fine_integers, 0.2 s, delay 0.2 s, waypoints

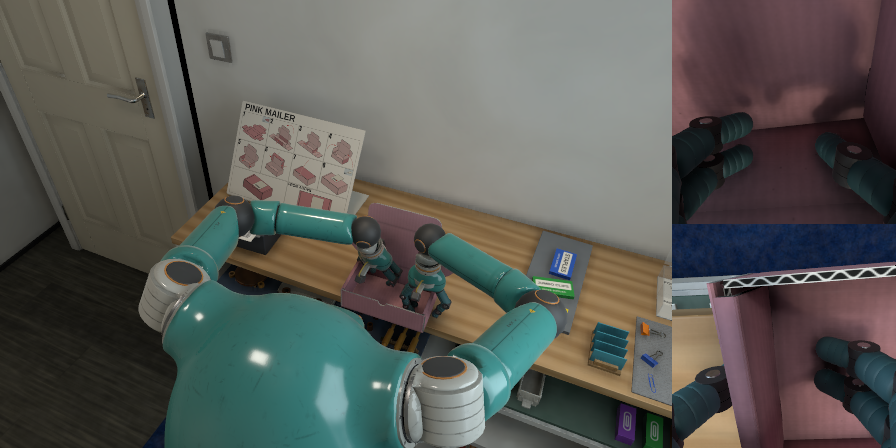R 472 -96 840, 1 -4 -100, 0 100 -4, 40, tips 0 -29 145, 12 28 146, -12 27 146. L 527 40 858, 39 -6 -92, 19 98 1, 40, tips 0 29 145, 12 -28 147, -12 -28 147. Base. Camera -423 -282 1890, 68 33 -65, 42 -91 -1
47227,-9602,84039,70,31345,-568,4003,0,-2941,14512,1152,2822,14635,-1152,2723,14639,52651,4026,85778,2663,27260,-343,3991,0,2922,14529,1151,-2784,14691,-1151,-2775,14661,0,0,0

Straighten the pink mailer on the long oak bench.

47227,-9602,86039,-53,31468,-930,4098,0,-2952,14509,1152,2738,14746,-1151,3005,14669,52705,4028,85752,2674,27250,-365,3989,0,2981,14596,1151,-2772,14697,-1152,-2764,14667,53,-2,-3
